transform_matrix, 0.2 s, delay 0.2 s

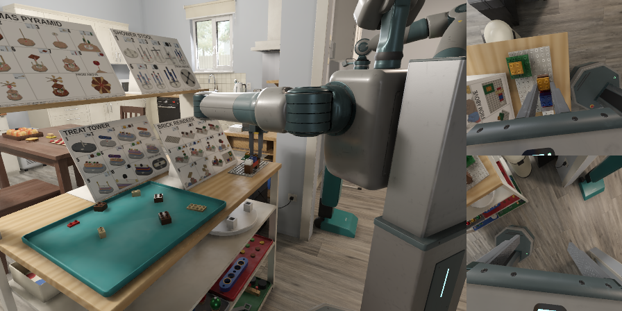R 460 -390 305, 0 0 -100, 0 -100 0, 128. L 649 47 75, 0 0 -100, -80 -60 0, 31. Base. Camera -431 671 458, 87 -40 -30, -42 -91 -1
right matrix: 1.000 0.001 -0.002 0.460 0.001 -1.000 0.002 -0.390 -0.002 -0.002 -1.000 0.305; gripper: 0.128
left matrix: 0.601 -0.799 0.001 0.649 -0.799 -0.601 -0.002 0.047 0.003 0.000 -1.000 0.075; gripper: 0.031
base: 0.000 0.000 0.000

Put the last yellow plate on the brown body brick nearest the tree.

right matrix: 1.000 0.000 -0.001 0.460 0.000 -1.000 0.001 -0.390 -0.001 -0.001 -1.000 0.305
left matrix: 0.608 -0.794 0.000 0.649 -0.794 -0.608 -0.001 0.046 0.001 0.000 -1.000 0.070; gripper: 0.021
